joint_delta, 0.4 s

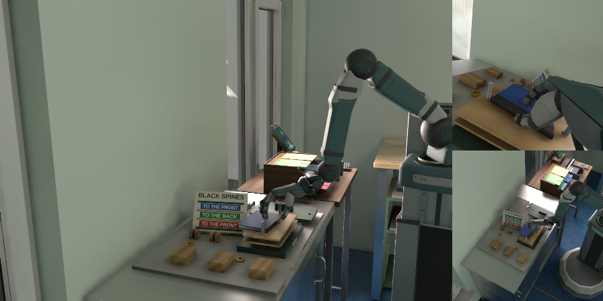R joints 59 45 127 -48 30, 364 -446 95, 45 -17 -88, 12 -96 24, 33, tips 18 28 125, 20 70 125, 5 82 124. Torso joints 791. Base. Camera 1724 180 667, -84 -50 -22, -51 86 -2

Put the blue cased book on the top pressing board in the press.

R500420526554500538t497476500i501519500m499508501 B500500500
